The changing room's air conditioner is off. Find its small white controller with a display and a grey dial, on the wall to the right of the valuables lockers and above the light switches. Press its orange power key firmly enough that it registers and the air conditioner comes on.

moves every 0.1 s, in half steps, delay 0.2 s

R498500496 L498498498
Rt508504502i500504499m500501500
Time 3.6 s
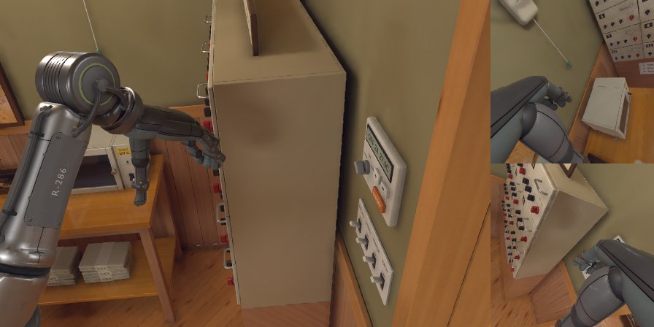C535 R461599390500600500567500574114t518487647i525624648m505625649r485625645l467623622e413605319 L236600607500600500433500426114t518513647i525376648m505376649r485375645l467377622e180590530

Rt544531501i502518492m500511498r500505499l500501500
Rt568567484i504534480m500527495r498514495l497505497 L498500496
Rt558595460i506539472m500540486r496534483l492512492
Rt510600445i505527477m501542476r495538476l488519484
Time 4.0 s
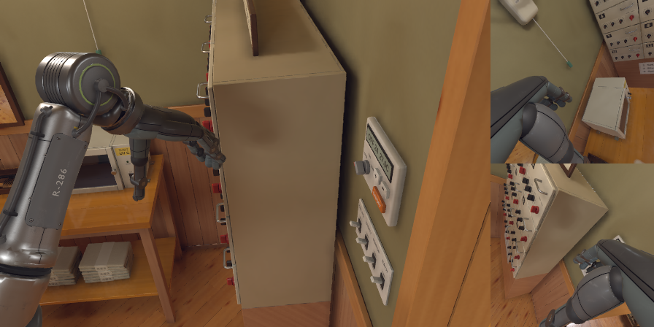C535 R461599389500600500568500574111t549505649i526636644m505632648r485628644l467623622e414605319 L236600607500600500433500426114t518513647i525376648m505376649r485375645l467377622e180590529

Rt478571458m501522484r497522485l489519481
Rt477532481m500511490r498511489l495507493
Rt490507497i499501499m500503498r499506493l498502497
Rt497490508i491474520m499477516r500492506l500497503
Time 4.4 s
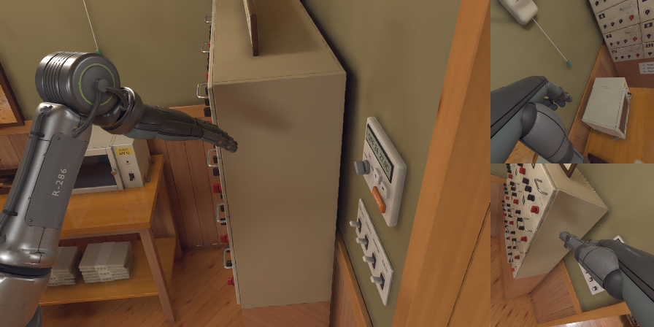C535 R461599389500600500567500574037t576617591i532667620m505676627r480666622l454644604e414605319 L236600607500600500433500426114t518513647i525376648m505376649r485375645l467377622e180590530

Rt491474514i488433533m499412520r503437525l503470518
Rt478458512i491404525m501382478r507390499l513425509
Rt464449499i497425508m503411444r508399450l518411472
R498498498t468459494i501461497m502465448r505448439l513442448
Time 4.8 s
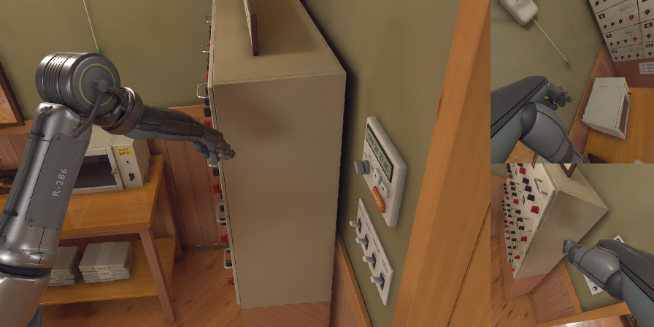C535 R461599389500600500567500574000t563602603i520620649m504614649r482626641l456623621e414605319 L236600607500600500433500426114t518513647i525376648m505376649r485375645l467377622e180590530

Rt479475493l509483459
Rt490490495i500497499m501499494l503499484
Rt496496496i501493498r500500497l501500495
Rm500500499
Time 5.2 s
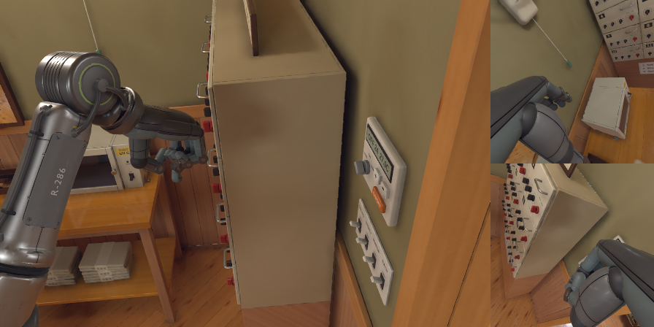C535 R461599389500600500567500574000t528555598i520563650m507552590r488548581l473546574e413604319 L236600607500600500433500426114t518513647i525376648m505376649r485375645l467377622e180590530

R502500498502502498500
R508500500
R518500501502506496500
R528498500502508494500
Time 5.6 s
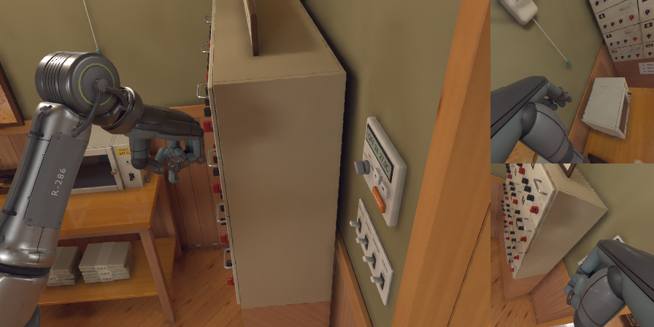C535 R462599390500600500568499573000t525552596i521557648m507552589r488548579l474546571e413605319 L236600607500600500433500426114t518513647i525376648m505376649r485375645l467377622e180590530

R536496500503510490500
R546494501505512488500
R556496501507514484500
R566494498507518482500
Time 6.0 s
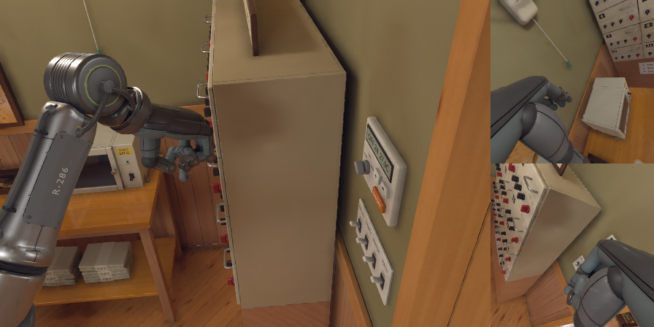C535 R467599390504600501571496570000t525552596i521557648m507552589r488548579l474546571e412603319 L236600607500600500433500426114t518513647i525376648m505376649r485375645l467377622e180590530

R574494498505518478500
R582490493505520476500
R586488491504520472500
R591484487502520470500
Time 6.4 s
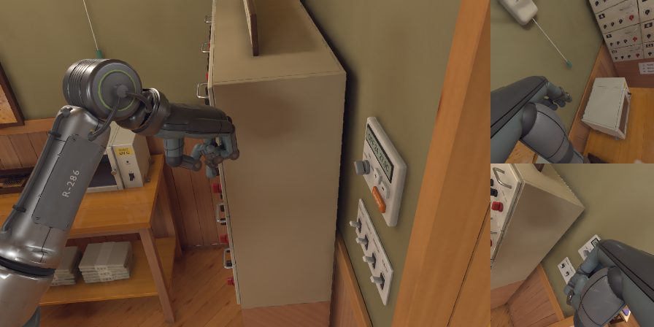C535 R479599390515599504577486563000t525552596i521557648m507552589r488548579l474546571e413603319 L237600607500600500433500426114t518513647i525376648m505376649r485375645l467377622e180590530

R597482482500520466500
R601478478498520462500
R603474476498518458500
R603472474495516456500
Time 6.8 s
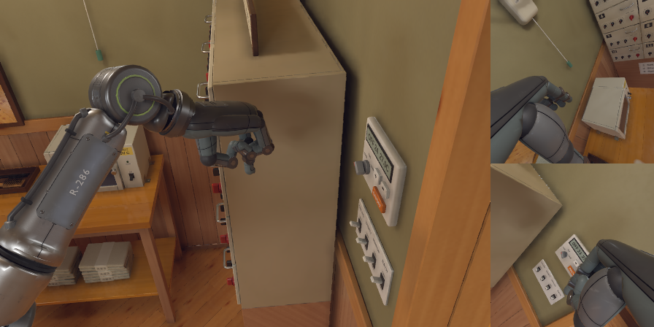C535 R496596388531595502580473554000t525552596i521557648m507552589r488548579l474546571e412600320 L236600607500600500433500426114t518513647i525376648m505376649r485375645l467377622e180590530

R601468474491514454500
R595464475487512453500
R589460477483508451500
R583460479481504451500
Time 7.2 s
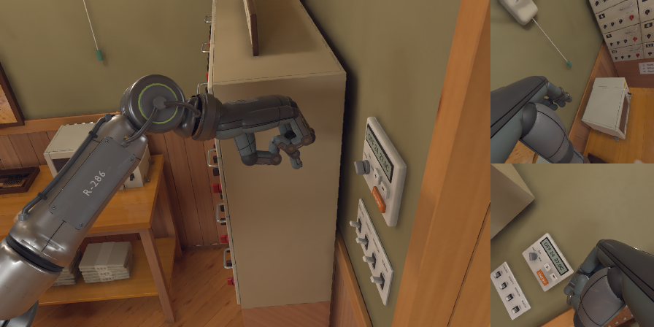C535 R515591383553585494576456548000t525552596i521557648m507552589r488548579l474546571e412598322 L236600607500600500433500426114t518513647i525376648m505376649r485375645l467377622e180590530

R579460483477500451500
R572462490473496451500
R564466498469492452500
R556470507465488454500
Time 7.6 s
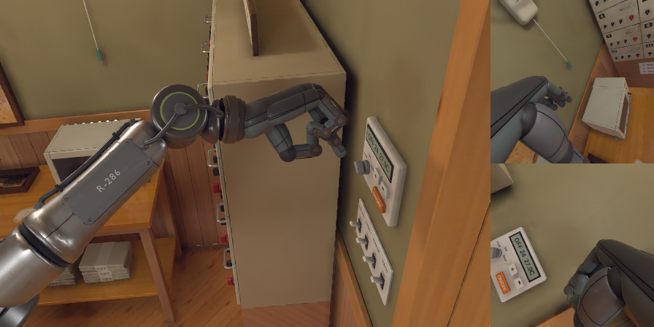C535 R530584380573566484563443552000t525552596i521557648m507552589r488548579l474546571e412595325 L236600607500600500433500426114t518513647i525376648m505376649r485375645l467377622e180590530

R549476515462484458500
R541486524458482460500
R536496530454478465500
R530510536452476469500
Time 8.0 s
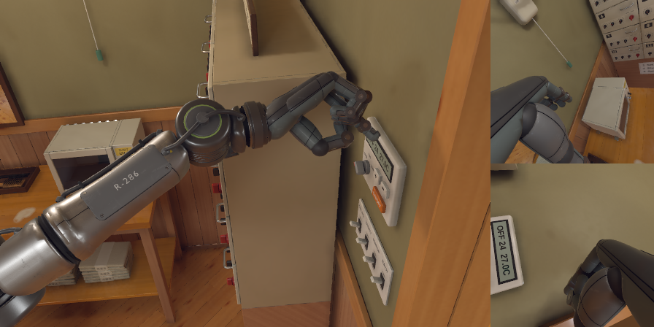C535 R541578381588542478544442568000t525552596i521557648m507552589r488548579l474546571e413593329 L236600607500600500433500426114t518513647i525376648m505376649r485375645l467377622e180590530

R524520539450474473500
R518534541449472479500
R512546541447470483500
R508556542447470487500
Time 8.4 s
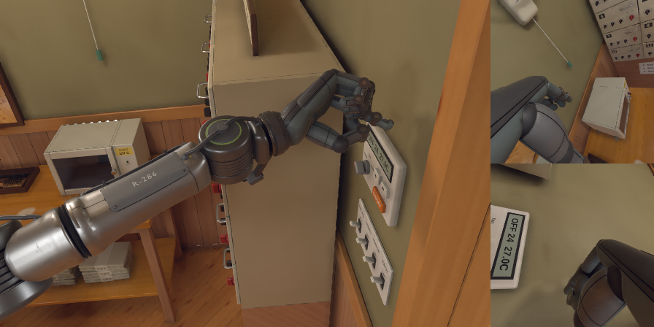C535 R547579388597519482524458587000t525552596i521557648m507552589r488548579l474546571e415591334 L236600607500600500433500426114t518513647i525376648m505376649r485375645l467377622e180590530

R504566540449470491500
R500574536450470497500
R496580530452470501500
R493584524452472503500
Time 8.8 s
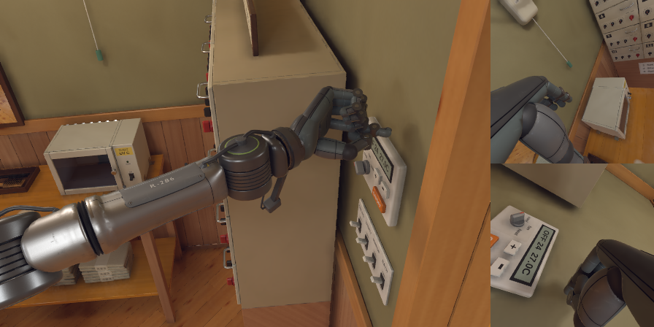C535 R549589396600508495506486599000t525552596i521557648m507552589r488548579l474546571e417591338 L236600607500600500433500426114t518513647i525376648m505376649r485375645l467377622e179591530

R491586519454474505500
R491586511458476506500
R488582505460478508500
R488578501463480510500
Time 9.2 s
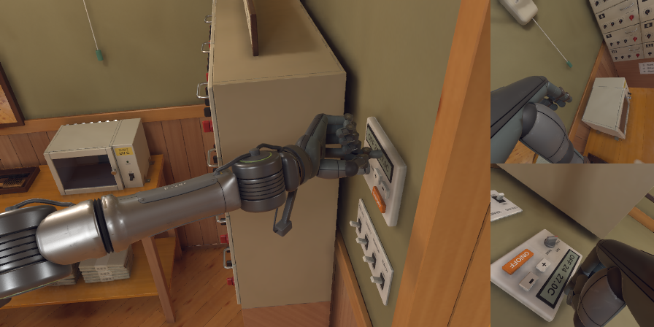C535 R549604401599510509490514598000t525552596i521557648m507552589r488548579l474546571e420591342 L236600607500600500433500426114t518513647i525376648m505376649r485375645l467377622e179591530

R488572497467482510500
R488566493471484510500
R488556493474486507500
R487546491478488507500
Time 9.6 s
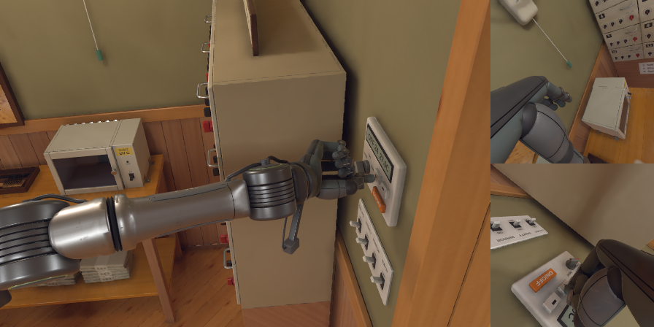C535 R547618402597518518477534591000t525552596i521557648m507552589r488548579l474546571e422592345 L236600607500600500433500426114t518513647i525376648m505376649r485375645l467377622e179591530

R489538491482492505500
R489530491486494505500
R492520494490496505500
R494510496
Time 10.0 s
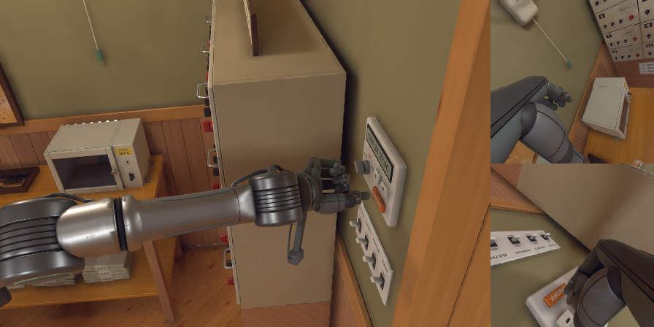C535 R546626401595524521470544584000t525552596i521557648m507552589r488548579l474546571e423592347 L236600607500600500433500426114t518513647i525376648m505376649r485375645l467377622e179591530

hold
R496500496498500500500
hold
hold
